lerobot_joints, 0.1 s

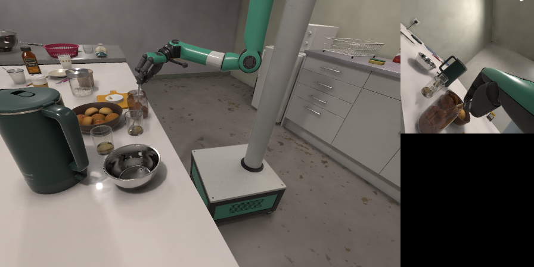R joints 30 -8 105 74 -73 -93, 561 -11 899, 59 30 -75, 45 65 61, 0, tips 21 52 152, 25 68 154, 9 56 79. Camera 552 848 1185, -26 -79 -55, -96 27 8
{"j1.pos": 30.4, "j2.pos": -8.4, "j3.pos": 105.3, "j4.pos": 73.9, "j5.pos": -72.9, "j6.pos": -93.2, "grip.pos": 0, "thumb_x.pos": 21.3, "thumb_y.pos": 52.1, "thumb_z.pos": 152.3, "index_x.pos": 25.0, "index_y.pos": 67.7, "index_z.pos": 154.2, "middle_x.pos": 8.5, "middle_y.pos": 55.9, "middle_z.pos": 78.9}

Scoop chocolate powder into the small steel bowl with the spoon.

{"j1.pos": 29.3, "j2.pos": -8.7, "j3.pos": 104.4, "j4.pos": 74.6, "j5.pos": -71.5, "j6.pos": -94.1, "grip.pos": 0, "thumb_x.pos": 26.8, "thumb_y.pos": 77.3, "thumb_z.pos": 141.3, "index_x.pos": 29.3, "index_y.pos": 42.4, "index_z.pos": 142.5, "middle_x.pos": 8.5, "middle_y.pos": 55.9, "middle_z.pos": 78.7}
